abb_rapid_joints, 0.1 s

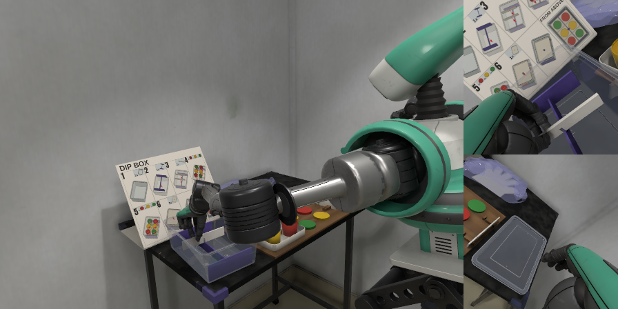R joints -31 57 64 140 74 -85 18, 354 -385 999, 1 0 -100, 100 1 1, 96, tips 15 -12 123, 21 106 124, 4 106 125, -13 107 122, -28 104 102. L joints 83 73 -88 100 64 -41 29, 573 343 850, 6 0 -100, -99 14 -6, 0, tips 15 -41 124, 24 -55 125, 6 -55 125, -10 -43 56, -22 -42 51. Torso joints 223. Base. Camera -221 845 1341, 74 -62 -24, -65 -76 -5
T_ROB_R: MoveAbsJ [-31.3,56.9,64.1,139.8,74.2,-85.5,18.5], vmax, fine, tool0;
T_ROB_R: g_MoveTo 96.0;
T_ROB_R: Set_thumb [15.0,-12.1,123.0];
T_ROB_R: Set_index [21.1,105.7,124.2];
T_ROB_R: Set_middle [4.0,106.4,125.3];
T_ROB_R: Set_ring [-12.5,106.8,121.6];
T_ROB_R: Set_little [-28.2,104.4,102.2];
T_ROB_L: MoveAbsJ [83.0,73.2,-88.1,99.5,64.2,-41.0,28.9], vmax, fine, tool0;
T_ROB_L: g_MoveTo 0.0;
T_ROB_L: Set_thumb [15.2,-41.3,123.8];
T_ROB_L: Set_index [24.3,-55.3,124.9];
T_ROB_L: Set_middle [6.1,-54.7,125.2];
T_ROB_L: Set_ring [-10.4,-43.2,55.6];
T_ROB_L: Set_little [-21.9,-41.9,50.9];
Set_torso [223.2];
Set_base [0.0,0.0,0.0];

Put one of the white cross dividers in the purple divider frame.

T_ROB_R: Set_thumb [14.9,-12.0,123.1];
T_ROB_R: Set_index [21.1,105.6,124.3];
T_ROB_R: Set_middle [3.9,106.3,125.3];
T_ROB_R: Set_ring [-12.6,106.7,121.6];
T_ROB_R: Set_little [-28.2,104.3,102.2];
T_ROB_L: MoveAbsJ [82.0,72.5,-88.4,98.6,63.4,-39.8,29.3], vmax, fine, tool0;
T_ROB_L: Set_thumb [16.3,-58.4,116.8];
T_ROB_L: Set_index [22.2,-46.1,121.7];
T_ROB_L: Set_middle [5.6,-44.3,119.9];
T_ROB_L: Set_ring [-10.6,-43.5,55.3];
T_ROB_L: Set_little [-21.5,-41.9,50.8];
Set_base [0.0,-0.2,0.0];
